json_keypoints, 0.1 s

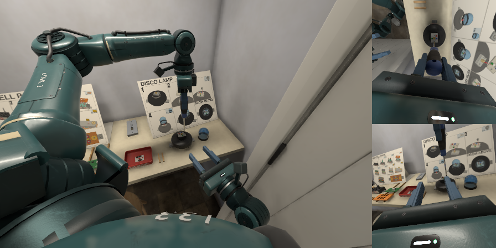R 344 154 140, 41 91 0, 91 -41 0, 50. L 462 296 235, 0 0 -100, 78 63 -1, 32. Base. Head 33 40. Camera 100 47 495, 64 42 -64, 55 -83 0
{"right": {"points": [295.3, 44.3, 140.0, 312.7, 168.1, 140.2, 376.3, 139.5, 140.1]}, "left": {"points": [462.4, 296.2, 355.1, 482.5, 312.2, 235.0, 441.7, 279.2, 235.2]}, "base": [0.0, 0.0, 0.000], "head": [0.583, 0.699]}

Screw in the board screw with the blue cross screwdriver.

{"right": {"points": [295.5, 44.7, 139.5, 312.9, 168.4, 139.7, 376.5, 139.8, 139.6]}, "left": {"points": [462.1, 298.4, 352.1, 471.8, 298.8, 232.0, 451.9, 295.2, 232.1]}}
